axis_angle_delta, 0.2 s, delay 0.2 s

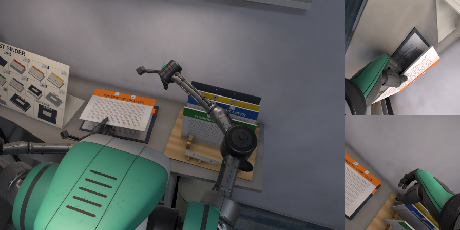R 631 34 1141, 10 2 -99, 98 20 10, 18, tips 15 30 124, 24 63 125, 6 64 125, -10 41 66, -22 39 60. L 532 275 931, 99 -14 9, -10 -10 99, 0, tips 15 -38 124, 21 -53 126, 4 -51 124, -13 -48 121, -27 -48 108. Base. Camera -248 -171 2050, 62 12 -77, 25 -97 5

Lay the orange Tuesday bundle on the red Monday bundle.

right position: 0.0 0.0 0.0; gripper: 1.8; thumb: 0.0 0.0 0.0; middle: -0.1 -0.1 0.1; ring: 0.0 0.0 0.0; little: 0.0 0.0 0.0
left position: -0.1 0.1 -0.8; rotation: -0.57 -0.82 0.04 0.8; thumb: 0.2 -3.8 -2.1; index: -0.2 2.6 -1.3; middle: 0.1 0.6 -0.3; ring: 0.1 0.5 -0.3; little: 0.0 0.0 0.0
